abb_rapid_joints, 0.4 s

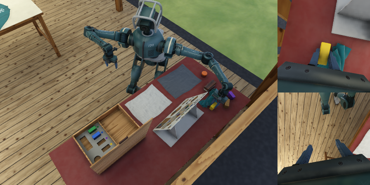R joints 130 58 -107 123 116 -92 62, 347 -222 191, 0 1 -100, 0 100 1, 76. L joints 66 89 -69 54 -70 80 -66, 371 691 56, 30 -17 -94, -48 -88 1, 27. Torso joints 289. Base. Camera 1359 440 1485, -52 -22 -82, -34 94 -3
T_ROB_R: MoveAbsJ [129.6,58.0,-107.5,123.0,116.2,-92.4,62.3], vmax, fine, tool0;
T_ROB_R: g_MoveTo 76.5;
T_ROB_L: MoveAbsJ [66.5,89.2,-68.7,54.3,-70.3,79.5,-65.8], vmax, fine, tool0;
T_ROB_L: g_MoveTo 27.5;
Set_torso [288.5];
Set_base [0.0,0.0,0.0];

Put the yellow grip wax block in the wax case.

T_ROB_R: MoveAbsJ [129.7,58.0,-107.4,122.9,116.4,-92.5,62.2], vmax, fine, tool0;
T_ROB_L: MoveAbsJ [71.5,97.5,-63.7,63.6,-73.0,88.9,-62.4], vmax, fine, tool0;
T_ROB_L: g_MoveTo 23.8;
Set_base [0.0,-0.1,0.0];
